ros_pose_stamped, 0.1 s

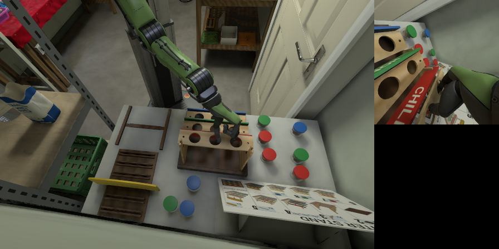R 709 -75 166, 49 -40 -78, 61 79 -2, 14, tips 15 27 124, 15 67 125, 7 43 65, -10 38 58. Base. Camera 901 -305 741, -47 22 -85, 51 86 -6
pose: {position: {x: 0.7092, y: -0.0754, z: 0.1658}, orientation: {x: 0.303, y: 0.893, z: -0.118, w: 0.311}}
gripper: {position: 0.0136}
thumb: {thumb_x: 0.0155, thumb_y: 0.0268, thumb_z: 0.1243}
index: {index_x: 0.0150, index_y: 0.0674, index_z: 0.1249}
middle: {middle_x: 0.0067, middle_y: 0.0434, middle_z: 0.0652}
ring: {ring_x: -0.0100, ring_y: 0.0380, ring_z: 0.0584}
base: {forward: 0.0000, left: 0.0000, turn_left: 0.000}

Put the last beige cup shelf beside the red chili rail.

pose: {position: {x: 0.7102, y: -0.0756, z: 0.1577}, orientation: {x: 0.302, y: 0.893, z: -0.117, w: 0.311}}
gripper: {position: 0.0000}
thumb: {thumb_x: 0.0163, thumb_y: 0.0394, thumb_z: 0.1212}
index: {index_x: 0.0167, index_y: 0.0554, index_z: 0.1220}
middle: {middle_x: 0.0066, middle_y: 0.0434, middle_z: 0.0657}
ring: {ring_x: -0.0100, ring_y: 0.0381, ring_z: 0.0581}
